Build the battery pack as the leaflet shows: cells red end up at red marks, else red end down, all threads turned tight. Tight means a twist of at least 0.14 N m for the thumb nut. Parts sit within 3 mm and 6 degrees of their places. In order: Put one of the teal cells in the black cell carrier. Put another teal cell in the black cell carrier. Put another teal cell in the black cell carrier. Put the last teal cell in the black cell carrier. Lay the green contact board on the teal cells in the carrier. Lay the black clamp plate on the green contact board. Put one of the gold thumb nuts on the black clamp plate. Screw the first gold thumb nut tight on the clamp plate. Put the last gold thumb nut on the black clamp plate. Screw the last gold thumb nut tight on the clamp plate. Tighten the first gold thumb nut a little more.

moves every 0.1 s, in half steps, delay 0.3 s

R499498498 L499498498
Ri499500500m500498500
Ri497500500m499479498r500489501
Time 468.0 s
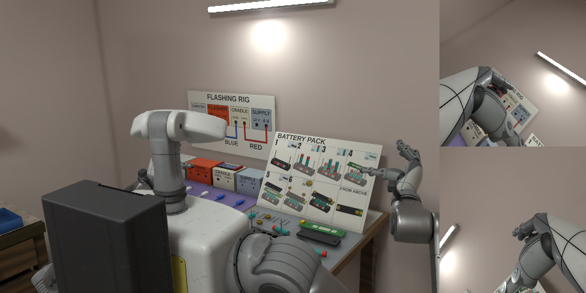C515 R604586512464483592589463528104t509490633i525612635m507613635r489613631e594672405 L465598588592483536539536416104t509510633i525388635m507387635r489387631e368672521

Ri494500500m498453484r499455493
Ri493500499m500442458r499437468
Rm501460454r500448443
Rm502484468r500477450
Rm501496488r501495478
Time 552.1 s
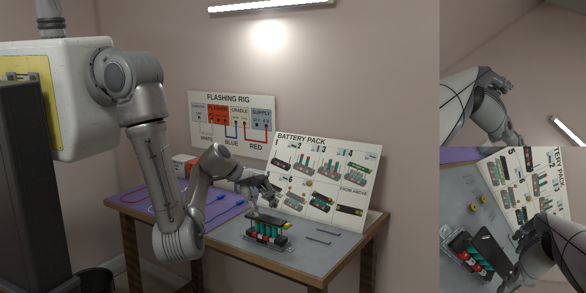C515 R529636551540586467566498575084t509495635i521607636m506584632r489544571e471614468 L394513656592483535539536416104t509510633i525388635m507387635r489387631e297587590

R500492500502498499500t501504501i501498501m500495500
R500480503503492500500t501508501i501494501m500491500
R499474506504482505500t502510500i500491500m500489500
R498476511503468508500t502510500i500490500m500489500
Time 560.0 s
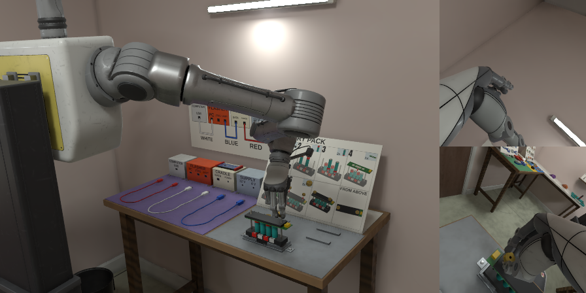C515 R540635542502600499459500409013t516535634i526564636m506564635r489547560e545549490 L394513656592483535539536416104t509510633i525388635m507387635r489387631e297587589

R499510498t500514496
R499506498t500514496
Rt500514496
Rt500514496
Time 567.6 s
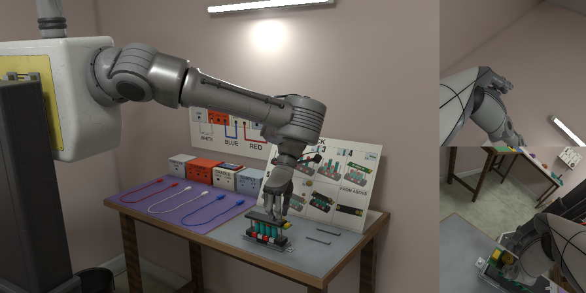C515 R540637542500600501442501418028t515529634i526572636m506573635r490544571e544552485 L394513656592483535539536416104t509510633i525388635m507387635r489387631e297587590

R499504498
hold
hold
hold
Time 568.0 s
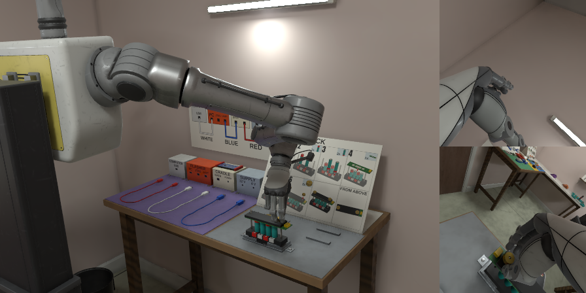C515 R540638543500600500460500408028t515529634i526572636m506573635r490544571e544553489 L394513656592483535539536416104t509510633i525388635m507387635r489387631e297587590

Rt500503500i500495499m501496500
Rt501504500i500493499m501495500
R499500498500502500500t501504500m500495500
R499500498502504499500t501504500i499496500m500495500
R499498498503504500500i499501500m500495500
R499498498501506502500t501503500m500494500
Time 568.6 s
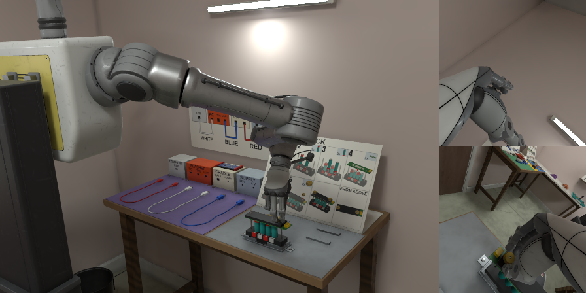C515 R540638543500600500460500408022t515531634i526568635m507570635r490544571e544553489 L394513656592483535539536416104t509510633i525388635m507387635r489387631e297587590

R499500498500514500500t500503499i500498499m500498498
R499500498500522500500t501508498i500495499m499496497r500500498e501496502
R499498498500540500500t500507498m500497498r500500497
R500498497500560500500t500506498m500498499r500500497
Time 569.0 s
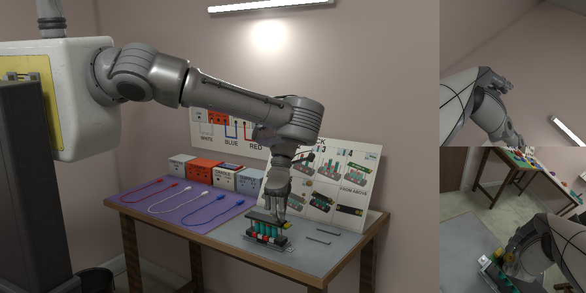C515 R540638542500600501457501410017t516533634i525567635m507565636r490544571e544553488 L394513656592483535539536416104t509510633i525388635m507387635r489387631e297587590

R500498497500584500500t500507498m500497499r500500497
R500498497503602500500t500508498i499496499r500500497
R500500497503612500500t501510497m500496498r500500497
R500498497503614500500t501511497i499494498m500495498r500500497e498486420
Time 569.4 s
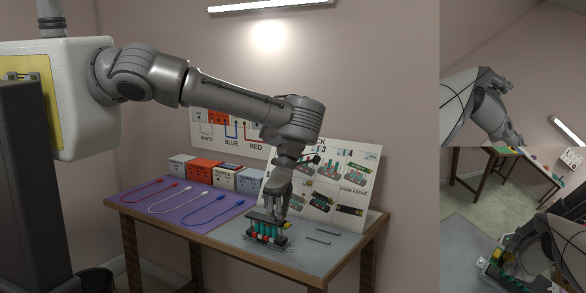C515 R540638543500600500433500426015t516535634i526565635m507565635r490544568e544553486 L394513656592483535539536416104t509510633i525388635m507387635r489387631e297587589

R500498497503616500500t501512496r500501497
R499498496503616500500t501512496r500501497
R499498496503614500500t501512496i498494498e488468409
R499500496503612500500t501512497r500501498
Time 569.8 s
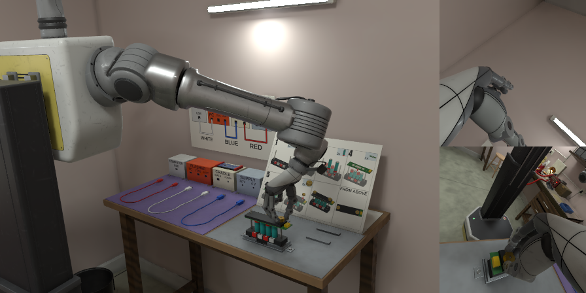C515 R540639543501600500400501494014t516535634i526565635m507565635r490544565e544551472 L394513656592483535539536416104t509510633i525388635m507387635r489387631e297587589

R499500496504600499500t501511497
R498498497504588499500t501511497r499501499
R494500499504580499500t501511497i499493498r499501499e468520436
R490500503504580499500t501511496e433594423
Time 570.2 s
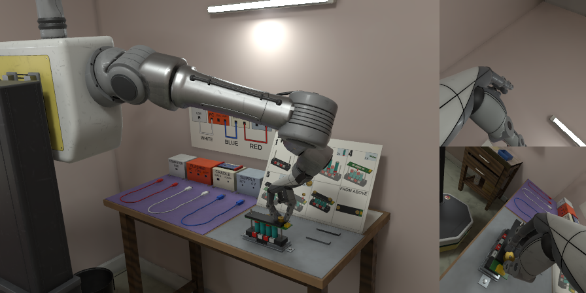C515 R540639542500600498429501570014t516535633i526565635m507565635r490545561e542545454 L394513656592483535539536416104t509510633i525388635m507387635r489387631e297587590

R491498502504582499500t501512496e401644419
R496498498503590498500t501514496i499496499e379664440
R496500498502604496500t501514496
R497498500499614496500t501514496
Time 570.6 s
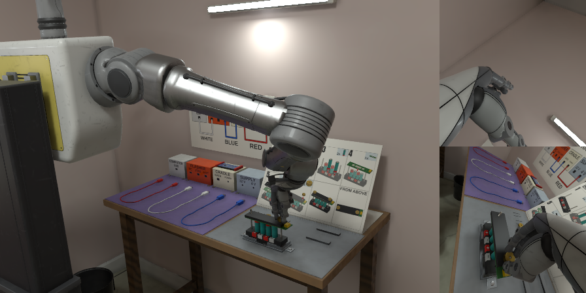C515 R540639543499600499482501598014t516534634i526564635m507564634r489546560e535550440 L394513656592483535539536415104t509510633i525388635m507387635r489387631e297587590

R497498500499616496500t501513496
R497498502499616496500t501513496
R497498502499616496500t501512496i499494498
R496498501498610497500t501512496e418584622
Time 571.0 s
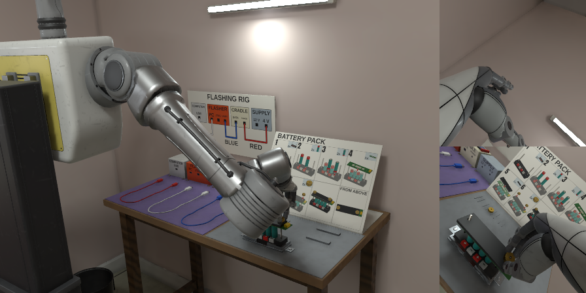C515 R540639542498600500551501586014t516535634i526565635m507564635r489546560e509583434 L394513656592483535539537416104t509510633i525388635m507387635r489387631e297587590

R496498501499596498500t501512496
R497496500499576498500t501512497
R497496500497554500500t501512497
R497498500496534498500t501512497
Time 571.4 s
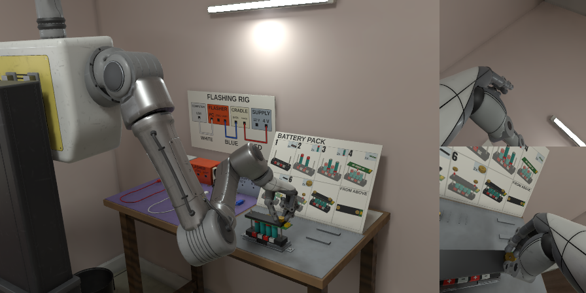C515 R540639542499600501598501520014t516535633i526565635m507565635r489546560e486607454 L394513656592483535539536416104t509510633i525388635m507387635r489387631e297587590

Rt501512496
Rt501511496
Rt501511496
R499496498500502500500t500511497i498493498
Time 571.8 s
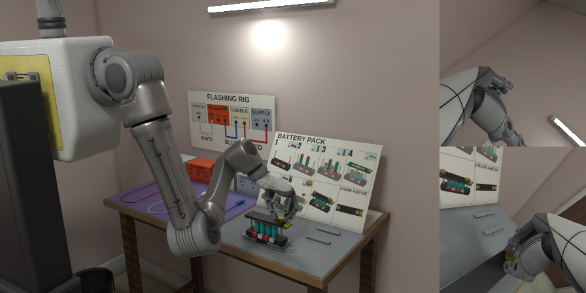C515 R540639542500600501598500478014t516536634i526565635m507565635r489546560e479612469 L394513656592483535539536416104t509510633i525388635m507387635r489387631e297587590

Rt500511497
R498498501500500500500t500511497
Rt501512496
R499498498t500506498i500496499m500497499
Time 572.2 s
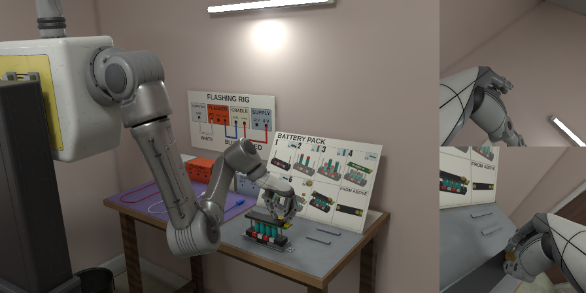C515 R540639542500600501597500476014t516535633i526565635m507565635r489546560e479612471 L394513656592483535539536416104t509510633i525388635m507387635r489387631e297587590

R499498498500498500500t500501500i500499500m500499500
Rt500499500i500501500m500501500
R499498498500496500500t500499500
R499496498500490500500t500499500i500501500m500501500e512496486
R499494498500482500500t500499500i500501500
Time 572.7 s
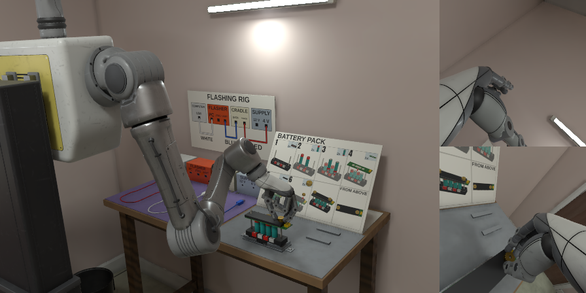C515 R540639542501600500597500477016t516534634i526566636m507566635r489546560e479612471 L394513656592483535539536416104t509510633i525388635m507387635r489387631e297587590

R500494497501470502500t499496500i500504500m500504500
R500494497501452502500t499497500m500504499
R500496497500430500500e542464415
R500496497500406500500i500502500m500502500r500498505
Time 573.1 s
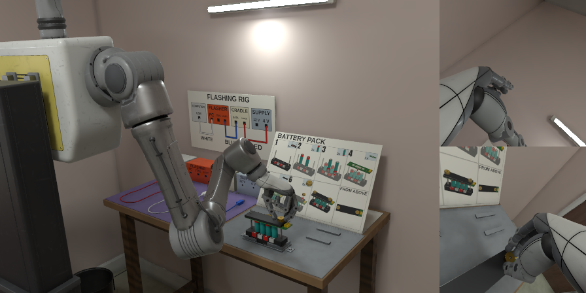C515 R540638542501600500599499487019t516533634i526568636m507568636r489546560e481612468 L394513656592483535539536415104t509510633i525388635m507387635r489387631e297587590

R502498496501392502500t500499500r500499506
R501500494501386502500r500500507e597394389
R499498496503384500500r501499506
R499498498502384503500
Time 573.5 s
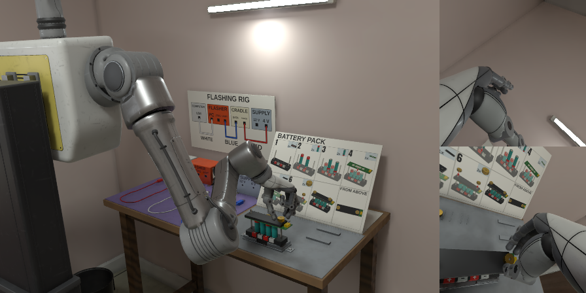C515 R540637543500600499591500542025t515531634i526572636m507572635r489545563e490604451 L394513656592483535539536416104t509510633i525388635m507387635r489387631e297587590

R499498498502390503500r500499503
R502496496502398503500t500499501
R504496495501404504500
R508494494501410504500e590378568
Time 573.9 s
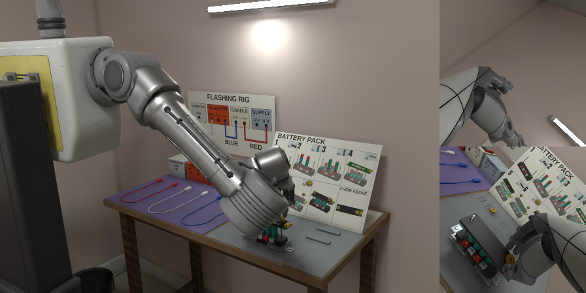C515 R539638543501600499530501595027t515530634i526572636m507572635r489544570e512579434 L394513656592483535539536416104t509510633i525388635m507387635r489387631e297587590

R508494494501414502500e554440567
R502494499500408503500
R497494500500396503500
R497492502500388503500
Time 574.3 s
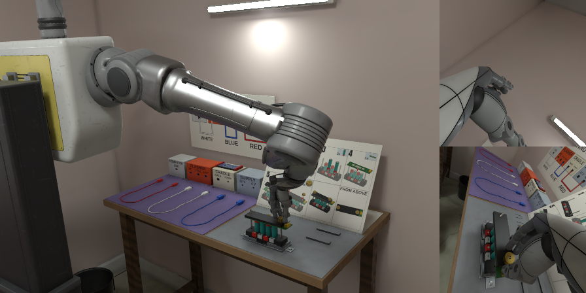C515 R540638542501600500462501593028t515529635i526572636m507572635r489544571e535549441 L394513656592483535539536416104t509510633i525388635m507387635r489387631e297587590

R498494504498384504500
R498496504497384502500
R497498502496384501500
R497496500496384498500e508512596
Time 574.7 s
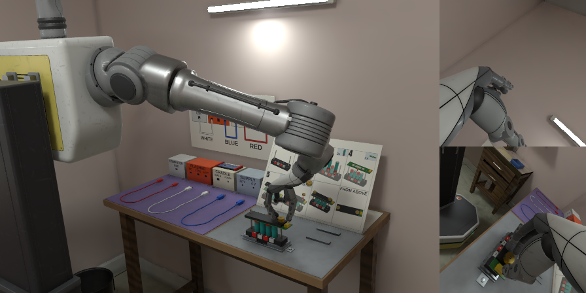C515 R540638542501600502409501541028t515529635i526572636m507572635r489544571e541550456 L394513656592483535539536416104t509510633i525388635m507387635r489387631e297587590

R498496501496384498500
R498496501496392498500
R498496501496406498500
R497498500496424498500e506484545
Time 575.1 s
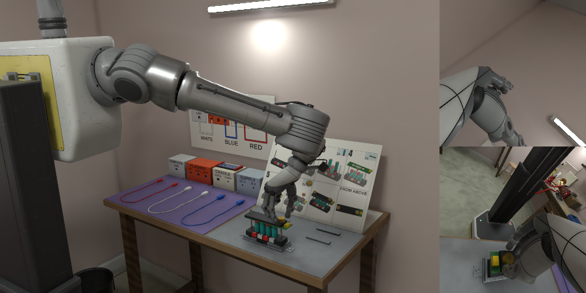C515 R540637542500600502408501460027t515529635i526572636m507572635r489544571e543555475 L394513656592483535539536416104t509510633i525388635m507387635r489387631e297587590

R499500498497446500500e508476538
R500502500499466498500
R500504500499484498500
R498506497500494500500
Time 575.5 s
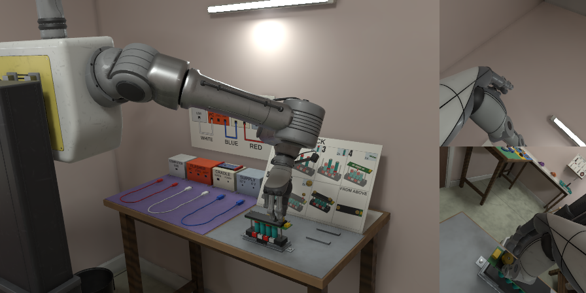C515 R540637542500600501450501413027t515529635i526572636m507572635r489544571e544554486 L394513656592483535539536416104t509510633i525388635m507387635r489387631e297587590

hold
hold
hold
R500498500t501504500i500496500m500497500
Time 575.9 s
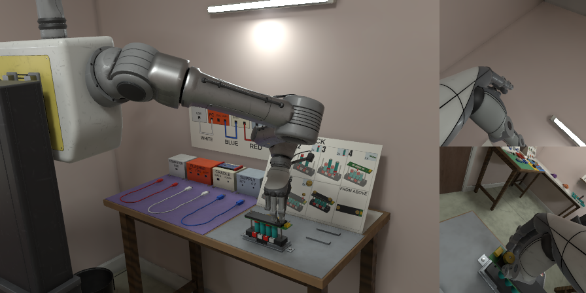C515 R540639542500600501460500408027t515529635i526572636m507572635r489544571e544553489 L394513656592483535539536416104t509510633i525388635m507387635r489387631e297587590

R500498500499502498500t501506500i500494500m500495500
Rt501506500i500494500m500495500
R499498498500502500500t501506500i500493500m500495500
R499498498500504500500t500501500i500493500m500495500
R499498498500508500500t500502499i500497499m500499499
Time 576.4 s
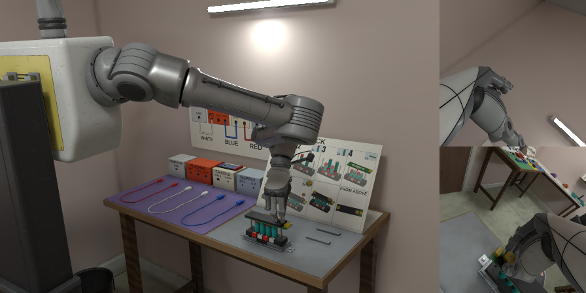C515 R540639543500600500459500409019t516533635i526568636m507569635r489544571e544553489 L394513656592483535539536416104t509510633i525388635m507387635r489387631e297587590

R500498500500514500500t501508497i499496498m500497498r500500499
R500498500500522500500t502515495i498495497m499496497r500500497
R499498498500538500500t502517495i498492497m499494497
R500498497502558499500t501515495r500500497
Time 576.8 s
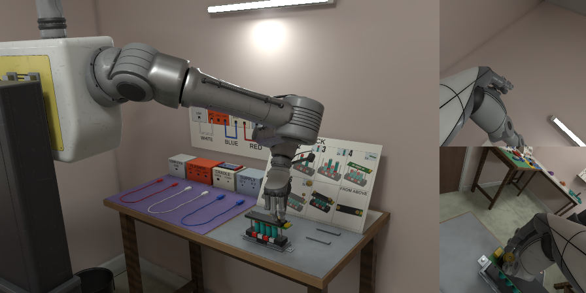C515 R540638543500600500455500411016t516534635i526565636m507566635r489544571e544553489 L394513656592483535539536416104t509510633i525388635m507387635r489387631e297587590

R500498497502584499500t501514496m500494498r500500497
R500498497502604499500t501514496i498491497r500500497
R500498497503614500500t501514496r500501497e500490433
R499498498503614500500t501514496m500495498r500501497
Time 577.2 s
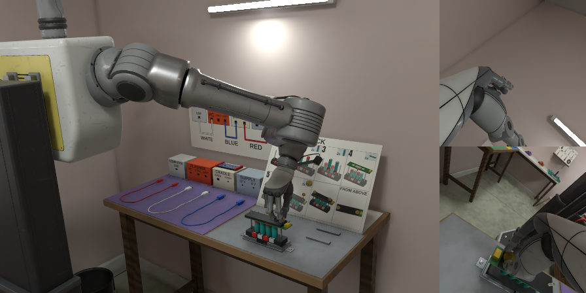C515 R540639543501600500428500430013t516537634i526566636m506566634r489544567e544553486 L394513656592483535539536415104t509510633i525388635m507387635r489387631e297587590

R499498498503614500500t501514495r500501497
R498498497503616500500t501514495r500501497
R499498498504616499500t501514495e490466408
R500498497503612498500t501514496r500501498
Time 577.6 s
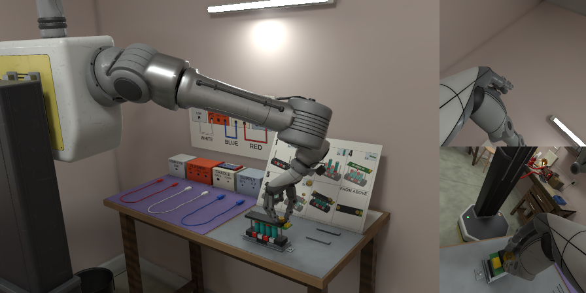C515 R540639543501600499400501505013t516536634i526565636m506565634r489545563e544552473 L394513656592483535539537416104t509510633i525388635m507387635r489387631e297587589

R500498497503600498500t501514496
R498500497504590499500t501514496e481484437
R494500499504582499500t501514496e461534430
R490500503504582499500t500514496e427602417
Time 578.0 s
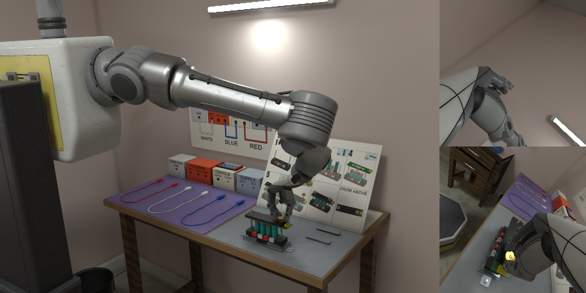C515 R541639542501600497436502576013t516536634i526566636m506565634r489546560e542545454 L394513656592483535539536416104t509510633i525388635m507387635r489387631e297587590

R491498502505586496500t501515496m500496499e396648423
R494498499504596495500t501516495i499494498m500497499e373668445
R496498501504608495500t501516495
R497498502502616496500t501515495i499493498
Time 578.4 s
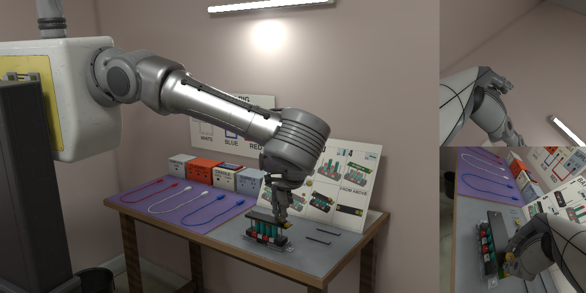C515 R540639543499600498491502600014t516535635i526564635m506564634r489546560e534552440 L394513656592483535539537415104t509510633i525388635m507387635r489387631e297587590

R498498501502616496500t500515496
R497498502499616496500t500515495
R496498501499616496500t500514495i498491497
R496498501499606496500t500514495e423578621
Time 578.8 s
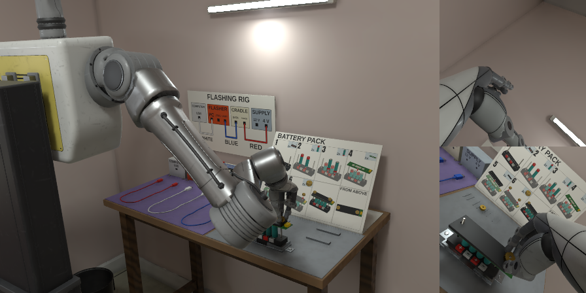C515 R540639542499600500564501577013t516536634i526565636m506565635r489546560e507585435 L394513656592483535539536416104t509510633i525388635m507387635r489387631e297587590

R497498500498592497500t500514496m500495498
R498498501496572498500t500514496
R498498501497550500500t500514496
R497496500499530498500t500514496
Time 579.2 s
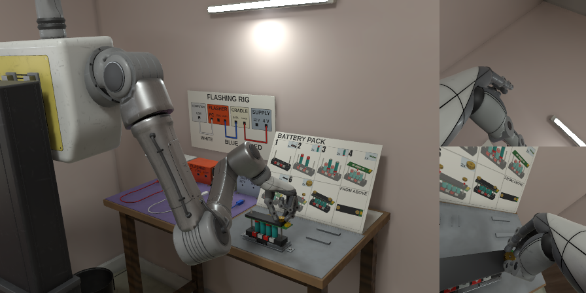C515 R540639542500600501600500509013t516536634i527565636m507565635r489546560e485608456 L394513657592483535539536415104t509510633i525388635m507387635r489387631e297587590

Rt500514496
Rt500514496
R500498500t500514495
Rt500513496
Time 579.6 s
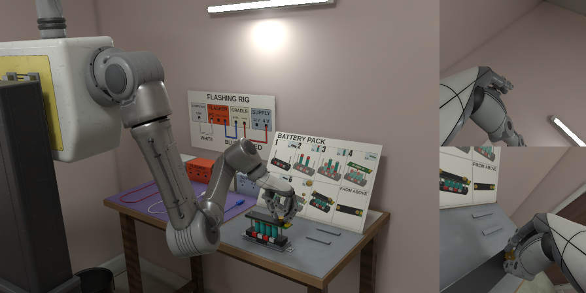C515 R540639542500600500597500476013t516536634i527565636m507565635r489546560e479613471 L394513656592483535539536415104t509510633i525388635m507387635r489387631e297587590

Rt500506498i499496499m500498499
Rt500499500i500501500m500500501
R499498498500496500500m500501500
R499498498500494500500
R499496498500490500500t500499500i500501500m500501499e512494486
R500494497500482500500t500498500m500501500
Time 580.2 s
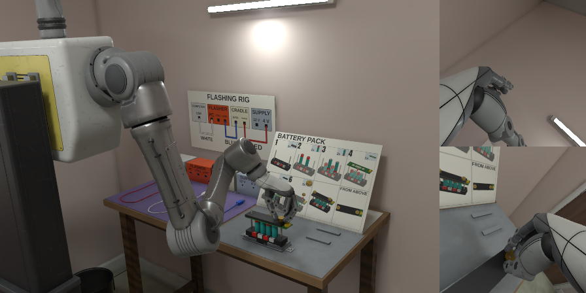C515 R540639542501600500597499476015t516535634i527566636m507566635r489546560e479613471 L394513656592483535539536416104t509510633i525388635m507387635r489387631e297587590

R500494497500466500500t499495500i500506500m500505500r500499501
R500494497500448500500t499495500i499505500m500506500r500498505
R500496497501426502500m500503500r500499507
R502496496501402502500r500500507e568438386
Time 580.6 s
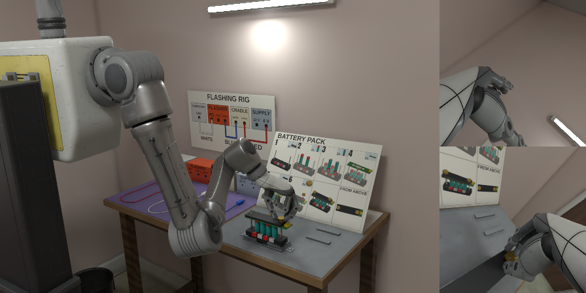C515 R540638542501600500599499484018t516534634i527568636m507568635r489546560e481612468 L394513656592483535539536416104t509510633i525388635m507387635r489387631e297587590

R501498494501388502500r500499506
R499500496501386502500
R500498497501386502500r500499503
R500498497501384504500i500499499
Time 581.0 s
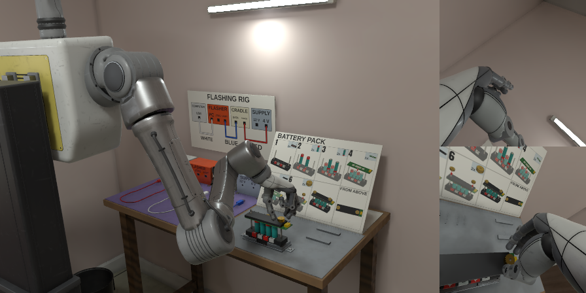C515 R540637543501600499593500536028t515529634i526573636m507573635r489545567e490604451 L394513656592483535539536415104t509510633i525388635m507387635r489387631e297587590

R499498498501388504500
R500496497502396503500
R504496495502402503500
R507494492501408504500e584386567
